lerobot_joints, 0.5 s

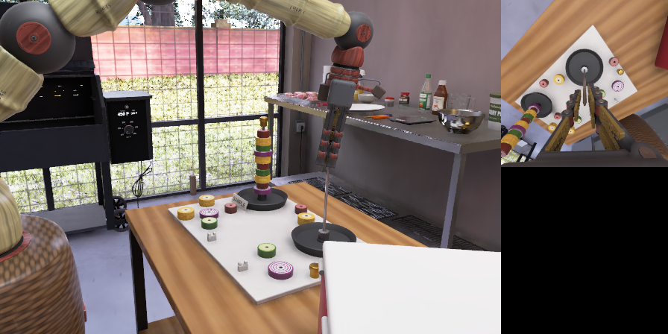R joints 11 41 9 59 4 78 -153, 744 -118 233, -11 9 -99, -63 -78 0, 15. Torso joints 304. Camera 117 -834 487, 49 82 -29, 86 -51 1
{"j1.pos": 11.0, "j2.pos": 40.7, "j3.pos": 8.9, "j4.pos": 58.7, "j5.pos": 4.1, "j6.pos": 78.4, "j7.pos": -152.9, "grip.pos": 11, "t1.pos": 304.2}

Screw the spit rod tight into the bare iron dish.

{"j1.pos": 10.4, "j2.pos": 41.1, "j3.pos": 8.8, "j4.pos": 58.0, "j5.pos": 2.2, "j6.pos": 79.5, "j7.pos": -167.9, "grip.pos": 5, "t1.pos": 304.2}
